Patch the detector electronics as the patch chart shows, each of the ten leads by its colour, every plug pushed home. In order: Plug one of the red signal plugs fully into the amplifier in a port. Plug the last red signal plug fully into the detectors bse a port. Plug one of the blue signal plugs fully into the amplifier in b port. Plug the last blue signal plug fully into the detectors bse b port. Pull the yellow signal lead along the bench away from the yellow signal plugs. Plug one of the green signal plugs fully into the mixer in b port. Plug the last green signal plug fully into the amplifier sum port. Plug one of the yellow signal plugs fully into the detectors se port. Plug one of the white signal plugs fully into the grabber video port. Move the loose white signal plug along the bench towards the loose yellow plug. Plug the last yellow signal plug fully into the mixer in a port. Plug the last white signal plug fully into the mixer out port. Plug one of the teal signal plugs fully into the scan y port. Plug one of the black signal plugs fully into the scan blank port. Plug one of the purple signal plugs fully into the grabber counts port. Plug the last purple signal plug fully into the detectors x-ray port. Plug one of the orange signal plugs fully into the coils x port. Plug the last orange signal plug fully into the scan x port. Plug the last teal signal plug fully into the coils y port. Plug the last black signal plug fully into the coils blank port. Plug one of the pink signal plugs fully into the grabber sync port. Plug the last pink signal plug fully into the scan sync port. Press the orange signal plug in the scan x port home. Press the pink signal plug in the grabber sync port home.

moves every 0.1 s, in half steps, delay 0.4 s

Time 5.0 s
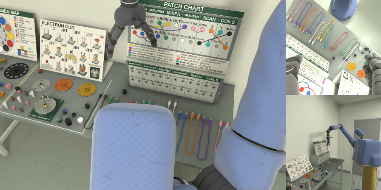C549 R484638430500600500404500471153t500408677i515590678m485590678e582537375

R498498496
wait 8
R499496494t500501500i500499500m500499500
R494496480t500509500i500491500m500491500
R489498465t500512500i500488500m500488500
R491498469t500511499i500489499m500489499
Rt500508499i500490499m500490499
Rt500506500i500489500m500489500
Rt500506500i500488500m500488500
Rt500506500i500488500m500488500
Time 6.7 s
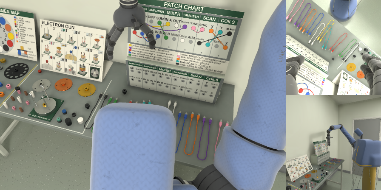C549 R483638426500600500404500471139t500419677i515580679m485580679e583537374

Rt500507500i500488500m500488500
R497496493t500508500i500488500m500488500
R495494492t500509500i500488500m500488500
Rt500509500i500488498m500488498
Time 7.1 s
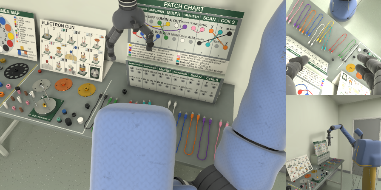C549 R483638425500600500404500471117t500427677i515566678m485566678e583537374

Rt500509500i500488492m500488492
Rt500509500i500488487m500488487
Rt500510500i500488485m500488485
Rt500510498i500489490m500489490
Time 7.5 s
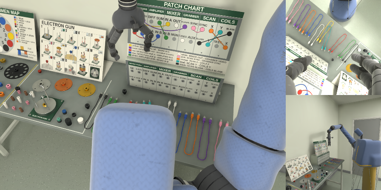C549 R483637425500600500404500471096t500435677i515553678m485553678e583537374

Rt500512491i500490495m500490495 B500504496
Rt500512485i500491498m500491498 B502513486
Rt500511484i500487499m500487499 B504524472
Rt500510491i500495500m500495500 B505536459
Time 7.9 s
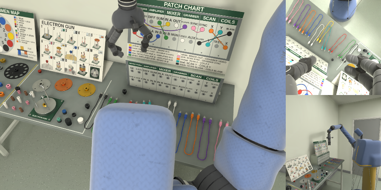C549 R483637425500600500404500471064t500448677i515535663m485535663e583537374

Rt500508496i500495500m500495500 B507547447
Rt500507499i500496500m500496500 B509555438
Rt500505500 B511560432
Rt500506500i500498500 B512565426
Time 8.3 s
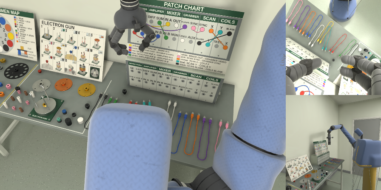C549 R486637424499600500403499476036t500464660i515522660m485522660e581537366

Rt500507500 B512566425
B512566425
Rt500505500 B511563428
Rt500501500i500499500m500499500 B510559433
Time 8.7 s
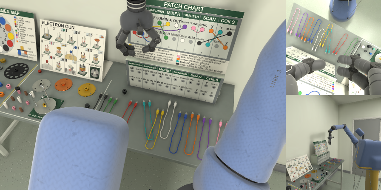C549 R492637420500600500400500494023t500472659i515518660m485518660e577537345

Ri500499500m500501500 B508551443
Rt500502500i500500501 B507543452
Ri500501500m500501500 B505532464
B503521477
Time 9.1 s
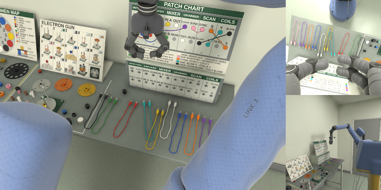C549 R500637416499600500401499514017t500479659i515518660m485517660e570537328

hold
hold
hold
hold
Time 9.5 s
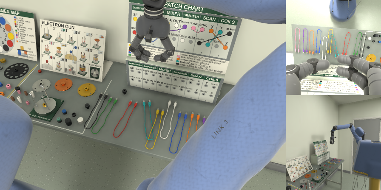C549 R504637411500600500404500527015t500480659i515517660m485518660e562537314

hold
R493496500
R497486498e504494500
R499472497e504478500
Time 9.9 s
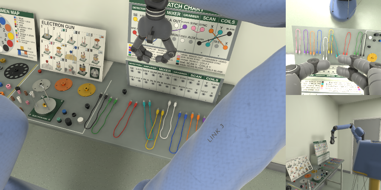C549 R505637410499600500404499529015t500481659i515518660m485518660e560537313

R498456496e504464500
R497444498e500456500
R496446500e500456500
R496452500e502458501
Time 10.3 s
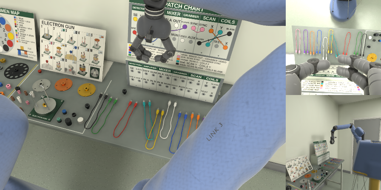C549 R504637411500600500404500529015t500481659i515518660m485518660e560536313

R497458498e505462503
R497456498e505462503
R497456498e505462503
R497466498e507466504
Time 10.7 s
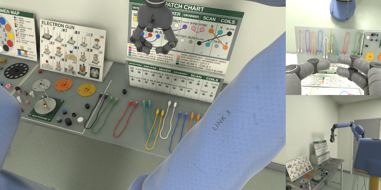C549 R505625411500600500404499529015t500481659i515518660m485518660e559525312

Re507482504
hold
hold
hold
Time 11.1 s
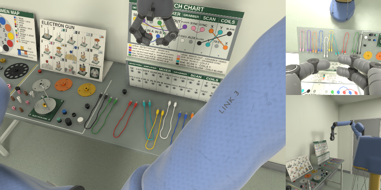C549 R505617411500600500404500529015t500481659i515518660m485518660e560517313

hold
R494522494503500499500
R495552490506500499500
R497578486507500497500e539536510
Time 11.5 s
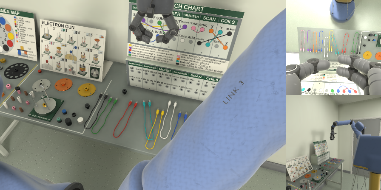C549 R505616411500600500404500529015t500481659i515518660m485518660e560516313

R495592485508500498500e538538514
R493600484509498496500e539542517
R494600482509498496500e539546520
R494600482508500498500e536546522
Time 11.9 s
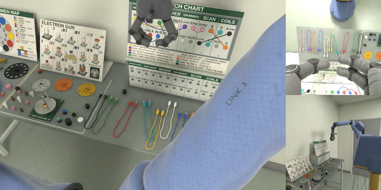C549 R505623410500600502404500529015t500481659i515518660m485518660e564520314

R494600482510500499500e532546525
R494600482511498497500e530548528
R494598482509498496500
R495584485508500498500e539570536
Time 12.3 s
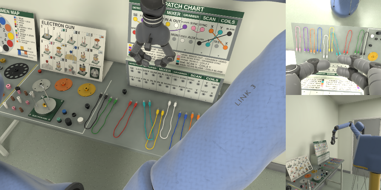C549 R504645407503600508404501528015t500481659i515518660m485518660e571528319

R495566490507500500500e541570528
R498536492e527544514
Re512516503
hold
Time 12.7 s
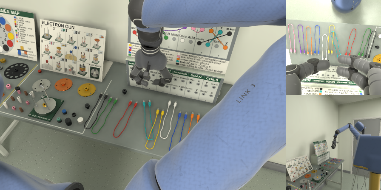C549 R504666404505599514404501528015t500481659i515518660m485518660e576539327

hold
R490512515
R485528531500502500500
R478546550501504498500
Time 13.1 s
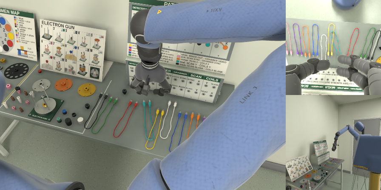C549 R504673403505599516404500528015t500481659i515518660m485518660e579543329

R473556563501504498500
R468562567500504500500e466540578
R468562567502504501500e465540572
R468562567503504499500
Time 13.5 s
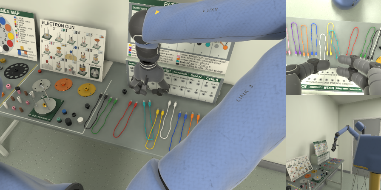C549 R502676406505599516404500528015t500481659i515518660m485518660e577545333

R470562566503504499500
R469562568
R469562568502504501500e462552566
R468562570e459550562
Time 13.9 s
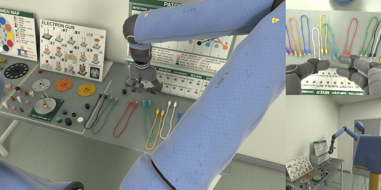C549 R497689420505599516405500531015t500481659i515518660m485518660e569552349

R468562567503504499500e458554561
R466566562503504499500e457558558
R462568554503504499500e456558555
R464562539e462556547
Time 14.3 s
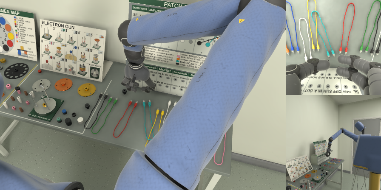C549 R491703434506599515406501534015t500481659i515518660m485518660e560562364

R467548522503502499500e472544534
R480526509
hold
hold
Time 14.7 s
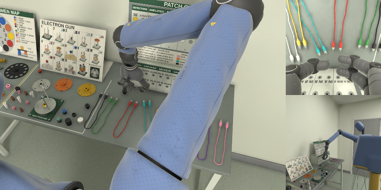C549 R483719449507599515407501537015t500481659i515518660m485518660e547575379

R497496498502500501500
R494500499
R486516492499500497500
R480536483497500493500
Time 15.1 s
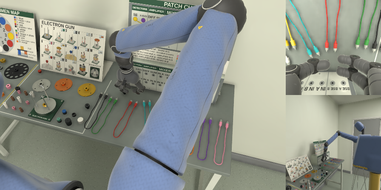C549 R480725451507598516407501538015t500481659i515518660m485518660e545578381

R477562481496500491500
R481574486498500492500e482580533
R489570491499500494500e497582524
R499552494499500497500e500560514
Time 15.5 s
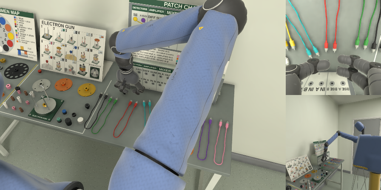C549 R479727450508598516407501537015t500481659i515518660m485518660e543581384

R499536497i500499500e502544508
R497526498e510542504
R496516500e511540502
R494506501e512534500
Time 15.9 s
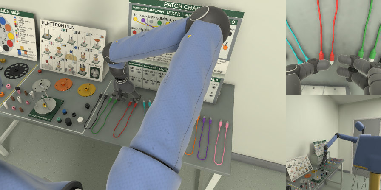C549 R476740447512598514408506538015t500481659i515518660m485518660e540592388

hold
hold
hold
Rt500504500i500496500m500496500
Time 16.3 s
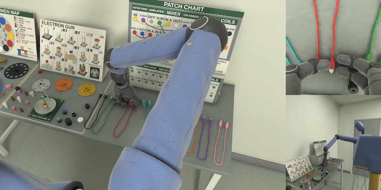C549 R476747447513598514408507537014t500481659i515517660m485518660e542601389

Ri500495500m500495500
Rt500504500i500495500m500495500
Rt500503501i500495500m500495500
Rt500498501i500495500m500500499
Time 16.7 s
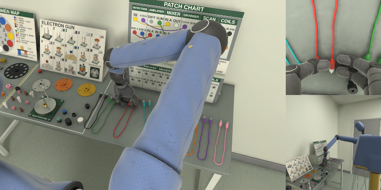C549 R476747447513598514408507537014t500482658i515517660m485518660e542602389

Ri500495500m500500499
Rt500502499i500499499m500497499
Rt500504498i500499498m500496499
Rt500505498i500499498
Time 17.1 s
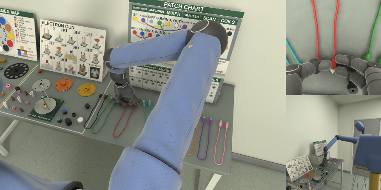C549 R476747447513598514408507537006t500485659i515512660m485514661e542602389

Rt500505498m500495498
Rt500505497i500497498
hold
hold
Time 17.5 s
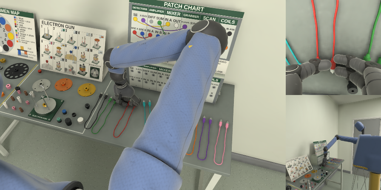C549 R476747447513598514408507537005t500484659i515510660m485513660e542602389

R496492495
R495484492
R494468487
R491454480t500504498i500498499m500496498
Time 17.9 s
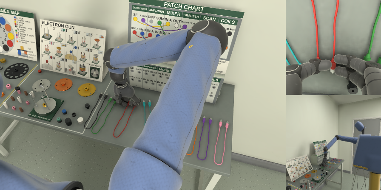C549 R476747447513598514408507537005t500485659i515510660m485514661e542602389

R488436474
R487422468e511446483
R484408464e507436481
R484400462t500505498i500497499m500495498e509436478
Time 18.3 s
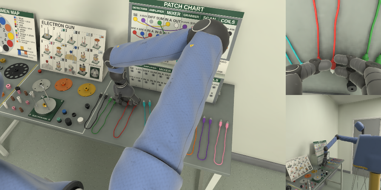C549 R475743446513598514407507537005t500485659i515510660m485514661e544598388

R486394465500498500500i500497498e515434472
R493390474499496502500e518432467
R502390489t500506497i500496498m500494497e520434463
R511392505499498502500e522442462
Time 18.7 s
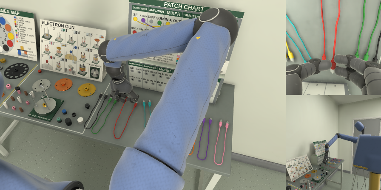C549 R473729440513598515407506537005t500485659i515510660m485514661e545589385

R521396523499496502500e522448462
R532402539499496502500e522454464
R540412553499496502500e517462468
R543420560499496502500t500504498i500497499m500495498e513470475
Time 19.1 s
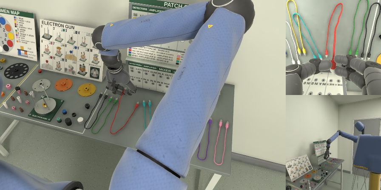C549 R472704435511598515407505535005t500485659i515510660m485514661e550571376

R542418561501496503500e509472478
R536414555e505470480
R531406548502498501500i500497498e499466478
R527400540502496501500e493458477
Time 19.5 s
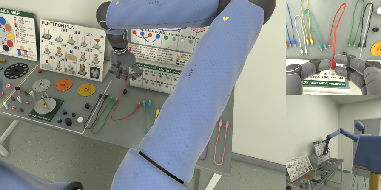C549 R479687442509598516406504533005t500485659i515510660m485514661e553563370

R521394530502496501500e478432467
R513394520502496501500e473430467
R505406510e481450474
R501426503500498500500e489472484
